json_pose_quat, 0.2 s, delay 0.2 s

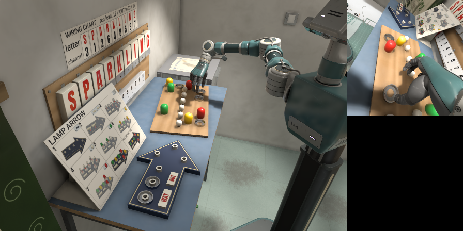R 114 -650 97, 2 1 -100, 85 52 2, 65, tips 15 7 125, 24 87 126, 6 87 125, -10 40 66, -21 39 60. Base. Camera 809 443 758, -37 -75 -55, -90 42 3
{"arm": {"position": [0.114, -0.650, 0.097], "rotation": [0.006, 0.490, 0.872, 0.007], "gripper": 0.065, "thumb": [0.015, 0.007, 0.125], "index": [0.024, 0.087, 0.126], "middle": [0.006, 0.087, 0.125], "ring": [-0.010, 0.040, 0.066], "little": [-0.021, 0.039, 0.060]}, "base": [0.000, 0.000, 0.000]}

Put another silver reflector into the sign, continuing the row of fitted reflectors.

{"arm": {"position": [0.099, -0.667, 0.091], "rotation": [0.003, 0.478, 0.878, 0.003], "ring": [-0.010, 0.040, 0.065]}}
